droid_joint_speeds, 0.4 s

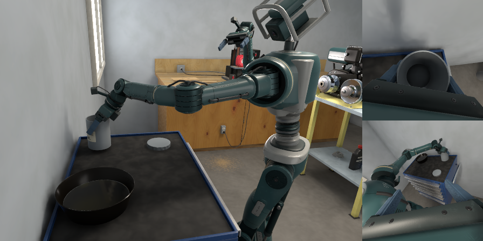R joints 67 36 -13 124 -65 88 11, 313 -86 402, 2 90 -44, 98 -10 -17, 110. L joints 80 63 -83 73 -119 58 45, 620 518 97, 55 27 -79, 45 -89 0, 89. Torso joints 491. Camera -179 1167 483, 49 -80 -34, -85 -53 3

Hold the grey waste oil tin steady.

[-0.37, -0.21, -0.35, -0.04, -0.70, -0.37, -0.36, 0.00, 0.05, 0.02, 0.05, 0.64, -0.16, 0.30, 0.34, 0.33, 0.000]
